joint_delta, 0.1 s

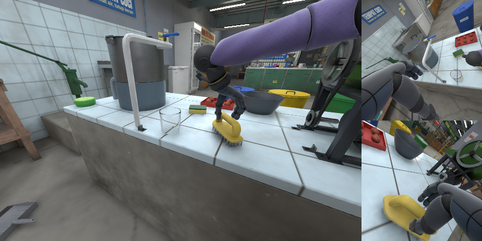R joints 102 30 -102 77 69 -106 144, 625 -297 85, 0 0 -100, -12 -99 0, 44, tips 17 9 106, 26 69 107, 7 69 107. L joints 142 14 -84 88 90 -97 73, 539 21 459, 0 0 -100, -100 0 0, 83, tips 17 11 104, 26 -92 107, 7 -92 107. Torso joints 168. Camera 277 -26 248, 88 -25 -41, -28 -96 0

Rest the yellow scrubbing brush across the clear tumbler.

R496499500496497504500496t500504499i500496500m500498499
